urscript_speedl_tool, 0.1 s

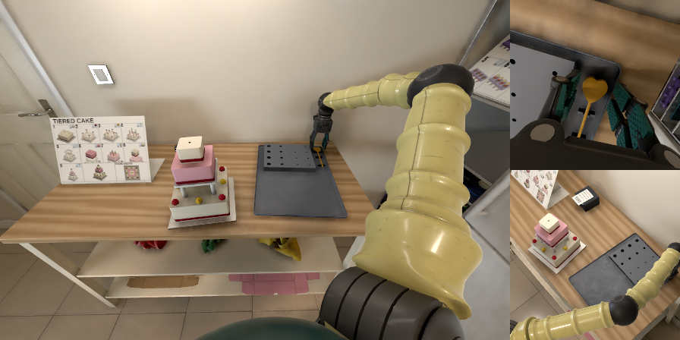R 333 565 911, -1 100 0, 100 1 -6, 53. Base. Head -37 38. Camera 616, -1 63 78, 100 2 0

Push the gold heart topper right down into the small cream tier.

speedl(in_tool([0.002, -0.002, 0.047, 0.00, 0.00, 0.00]), a=5)
rq_move(133)
set_base([0.000, 0.000, 0.00])
set_head([0.00, 0.00])
